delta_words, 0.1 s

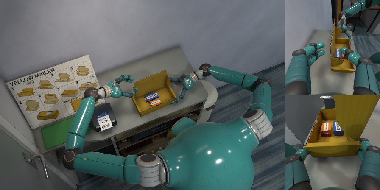R 96 1450 793, -84 40 -36, -40 -1 92, 104, tips 0 -60 146, 12 60 147, -12 61 147. L -94 1287 753, 77 43 47, 47 10 -88, 41, tips 0 29 145, 12 -28 146, -12 -28 146. Base. Camera 2332, -3 88 47, 100 4 0

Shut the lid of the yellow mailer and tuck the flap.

R right 0 tipaway 0 close 15t500527501i500475501m500478501 L right 22 up 12 away 13 tipnear 5 cw 2 tipleft 6t500501500i500500500m500500500 B500500500
